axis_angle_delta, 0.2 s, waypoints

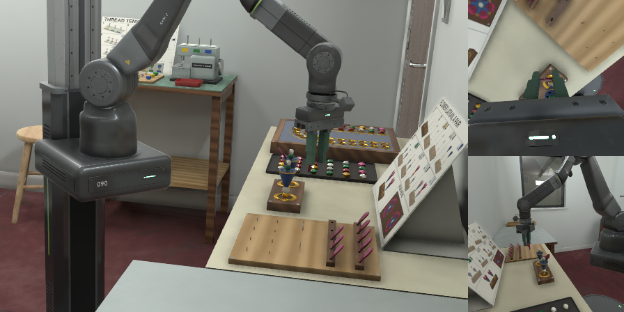R 507 301 130, 0 0 -100, 0 -100 0, 23. Base. Camera 1569 -739 538, -77 58 -27, 59 81 6

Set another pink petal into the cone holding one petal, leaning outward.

position: -10.0 3.1 2.9; rotation: 0.01 0.01 -1.00 31.9; gripper: 1.8
base: 0.1 0.0 0.0
